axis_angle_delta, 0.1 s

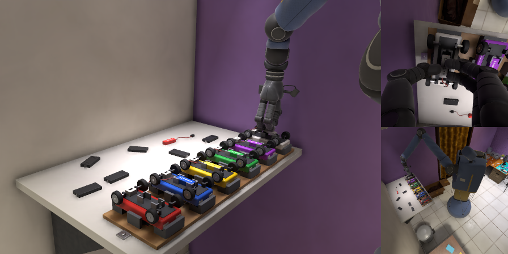R 39 -976 878, 0 0 -100, 59 81 -1, 8, tips 0 -18 159, 15 10 158, -15 15 159. Base. Camera 356 109 1231, -4 -95 -31, -100 3 3

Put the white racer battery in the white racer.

position: 0.0 -0.1 0.0; rotation: 0.59 0.81 0.00 0.7; gripper: 0.0; thumb: 0.0 0.4 -0.2; index: 0.0 0.0 0.0; middle: 0.0 -0.5 -0.2
base: 0.0 0.0 0.0
